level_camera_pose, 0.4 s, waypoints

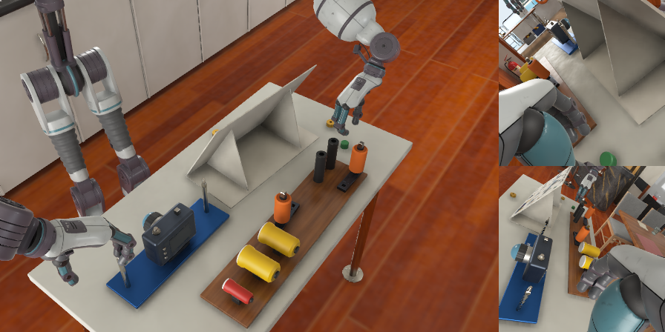R -303 819 558, 0 100 0, 84 0 55, 77, tips 22 9 153, 34 107 155, 9 106 155. L 307 984 1191, 7 100 -5, 74 -1 68, 40, tips 22 -28 153, 34 -88 155, 9 -88 154. Base. Camera 1080, 0 70 71, 100 0 0
R424705389500600500584500555077t500500500i500500500m500500500 L577746548507600495574499568040t500500500i500500500m500500500 B500500500

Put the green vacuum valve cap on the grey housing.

R424704389500600500584500555078m500501500 L576766548500600500573500569040
